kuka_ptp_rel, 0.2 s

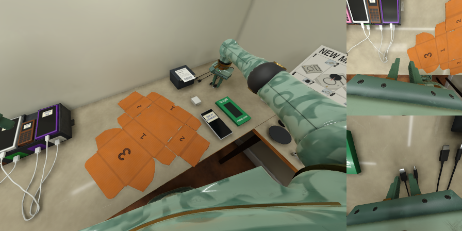R joints 83 28 -59 21 94 -98 -99, 647 -436 777, 0 0 -100, 87 49 0, 24. L joints 146 70 -116 120 149 -118 88, 411 330 1035, 1 0 -100, 0 -100 0, 25. Torso joints 243. Base. Camera 176 -20 1265, 54 -16 -83, -28 -96 0

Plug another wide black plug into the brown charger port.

R: PTP_REL {A1 0.19, A2 -0.37, A3 -0.03, A4 -0.81, A5 -0.11, A6 0.23, A7 -0.48}
